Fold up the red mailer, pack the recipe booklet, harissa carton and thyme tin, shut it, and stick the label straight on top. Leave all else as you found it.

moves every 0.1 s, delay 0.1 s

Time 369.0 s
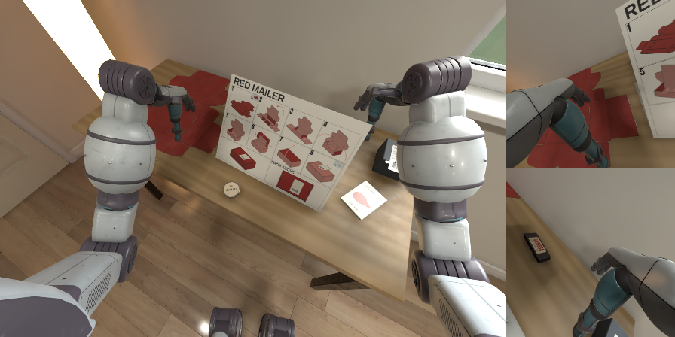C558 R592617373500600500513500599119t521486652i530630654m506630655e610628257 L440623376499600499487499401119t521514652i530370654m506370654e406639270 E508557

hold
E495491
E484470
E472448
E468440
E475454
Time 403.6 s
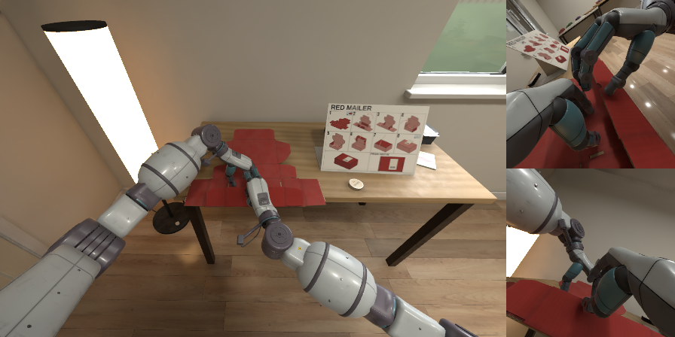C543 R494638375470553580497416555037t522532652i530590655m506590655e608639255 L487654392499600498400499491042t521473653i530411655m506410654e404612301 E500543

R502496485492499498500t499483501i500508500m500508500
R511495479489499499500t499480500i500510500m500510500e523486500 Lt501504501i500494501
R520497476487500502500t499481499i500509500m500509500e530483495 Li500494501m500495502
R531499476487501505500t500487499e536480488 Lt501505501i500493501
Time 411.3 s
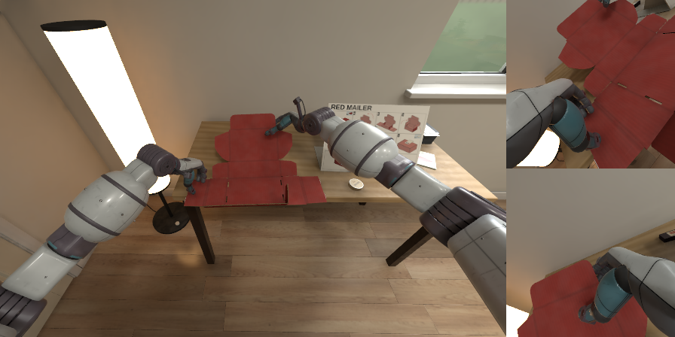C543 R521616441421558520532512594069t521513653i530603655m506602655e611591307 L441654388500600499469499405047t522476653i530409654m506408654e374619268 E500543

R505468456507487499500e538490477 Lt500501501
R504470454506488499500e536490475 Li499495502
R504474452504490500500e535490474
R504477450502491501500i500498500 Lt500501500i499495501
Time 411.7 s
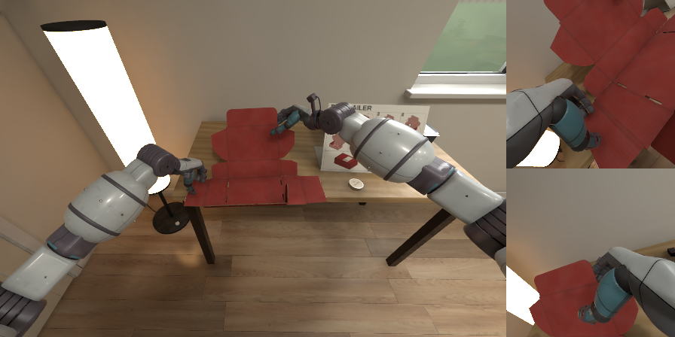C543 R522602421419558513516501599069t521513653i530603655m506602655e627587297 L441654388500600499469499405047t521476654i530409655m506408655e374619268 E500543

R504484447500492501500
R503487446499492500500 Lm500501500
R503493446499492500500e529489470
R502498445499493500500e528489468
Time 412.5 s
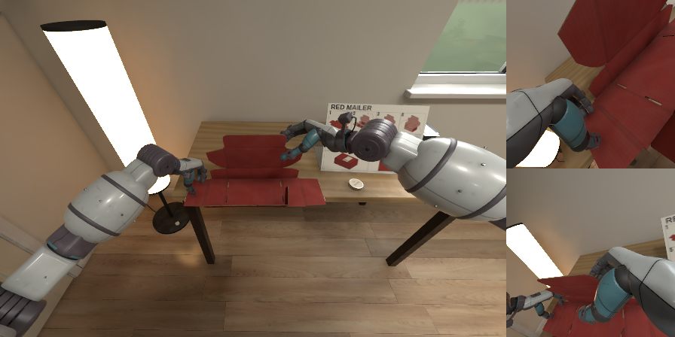C543 R525596375418557500500499600069t521513653i530601655m506604655e651580272 L441654388500600499469499405048t521476653i529407655m506408655e374619268 E500543

R500526449
R500529452m500498500 Li501497501
R500533454
R500536456
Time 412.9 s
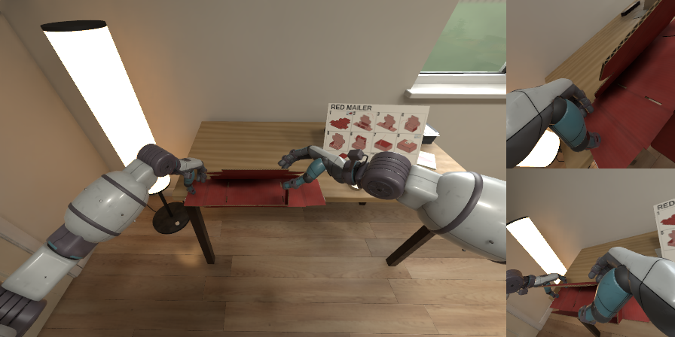C543 R525606354418557500500499600069t521513653i530602655m506603654e658580257 L441653388500600499469499405048t521476653i530407655m506408655e374618269 E500543

R500530467 Lt500499500
R499516484 L500511500i500498501
L500511500i500498500
Li500499500
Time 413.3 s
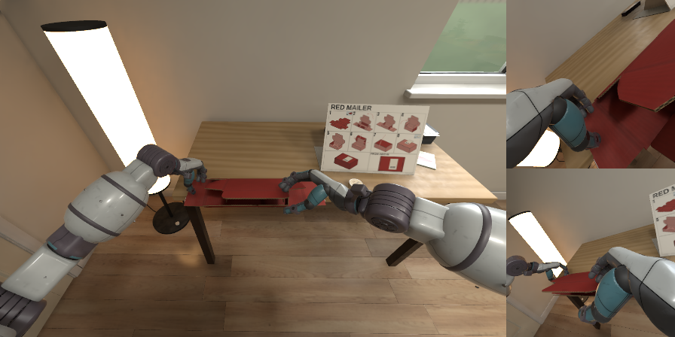C543 R525615342418557500500500600068t521513653i530602655m506602654e661582246 L441653389500600499469500405047t521476653i530407655m506409655e374619269 E500543

Lm500499500
R500502502m499499500
hold
Li500500501
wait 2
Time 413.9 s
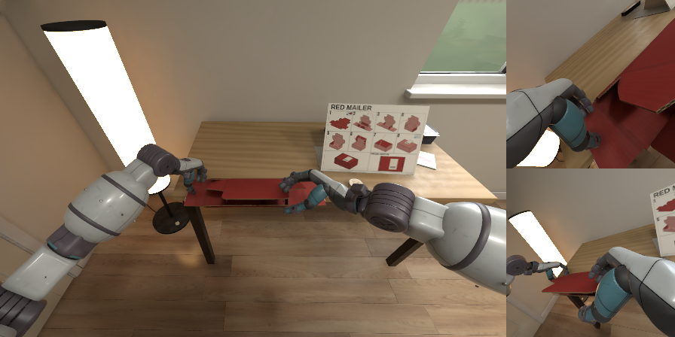C543 R525616342418557499499500600068t521513653i530602655m505601654e661581246 L441653388500600499469499405048t521476653i530407655m506409654e374619269 E500543

Rm500501500 Lt500498500
hold
R500493511 Li500500499
R499478527e496492521
R499468542 Li500501500
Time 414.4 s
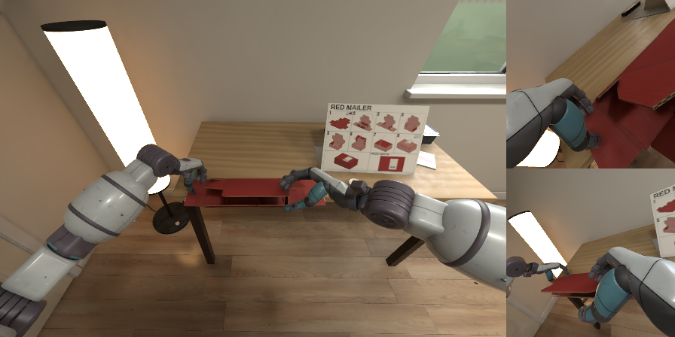C543 R525614345418557499499500600068t521513653i530602655m506602654e661581247 L441653388500600499469499405048t521476653i530407655m506408655e374619269 E500543

R499466549
R499471550 Li500502500
R499475552 Lt501497499
R499480554 Li500502500
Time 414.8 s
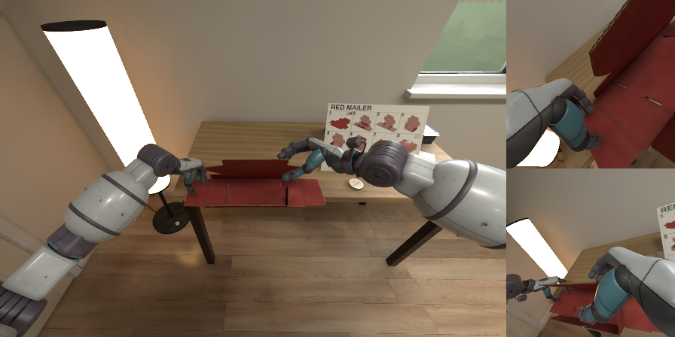C543 R525600364418557499499500600068t521513653i530602655m506602654e657579261 L441654388500600499469499405048t521476653i530407654m506408654e374618269 E500543

R499484556e480501536
R499489545
R499495523 Li500502500
R500500506 Lt500498500
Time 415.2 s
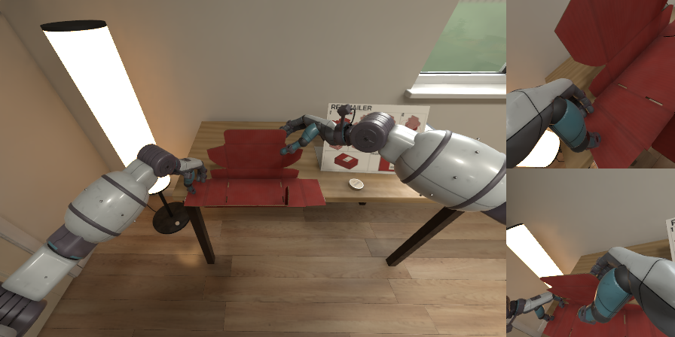C543 R524594384418557498498501600068t521513653i530602655m505602654e649579275 L441654388500600499469500405046t522475653i530408654m506409654e374619268 E500543

hold
Li499503501
Lt500499501
hold
R500502501 Li500502500
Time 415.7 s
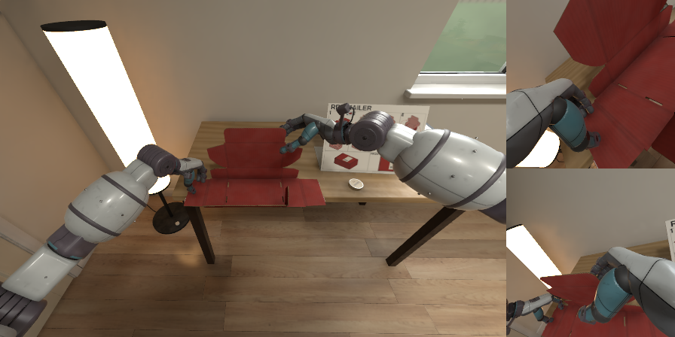C543 R525594384418557499499500600069t521513653i530602655m505603654e648579276 L441654389500600500469500405045t522474653i529409655m506408655e374619268 E500543

hold
Lt500501500
R499502502
Lt499502500
R499501505t500501500i500498500m500498500
R498501522500502500500t500505500i500495500m500495500
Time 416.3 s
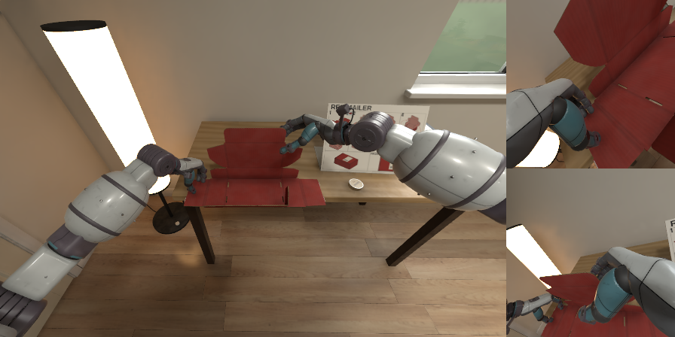C543 R525594384418557499499500600069t521513653i530602655m505603654e648580276 L441654389500600499469500405045t522474653i530409655m506408655e374619268 E500543

R499502540500504500500t500508500i500492500m500492500 Lt499502500i500502499
R506504549500506500500t500511500i500490500m500490500 Lt499503500
R517505549500506500500t500511500i500489500m500489500e487500518
R531507542500505500500t500510500i500495500m500495500e495496509 Lt499503500
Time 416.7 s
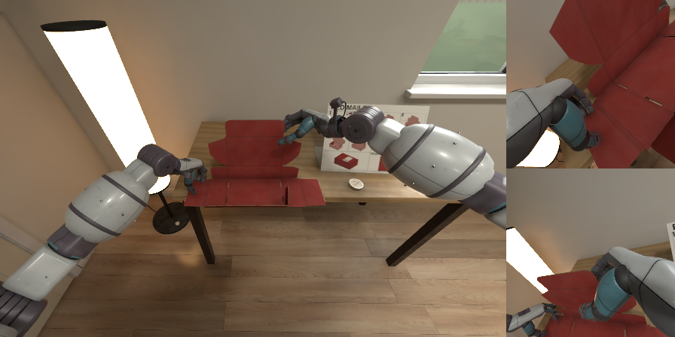C543 R525595397418557503504500600053t522521654i530594655m506595654e643582282 L441654388500600499469499405045t522474653i530408654m506408654e374619268 E500543

R541510535500505499500t500503500i500495500m500495500
R546516529t500503500m500497500 Lt499503500
R544525523500502498500t500504499i500496500
R537536512500499497500t500501500i500499500 Lt499504501
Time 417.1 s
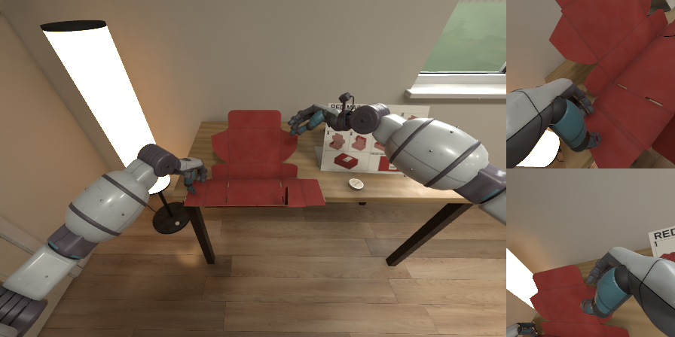C543 R540599412419558507509500600038t522529654i530586655m506587654e641581284 L441654389500600499469499405046t522475653i530408654m506409654e374619269 E500543

R531544502500497496500t500501500m500499500 Li501502501
R528549496500496495500e503512488
R528550495500496495500e502512489
R526550494500496495500e500513491 Li500502500
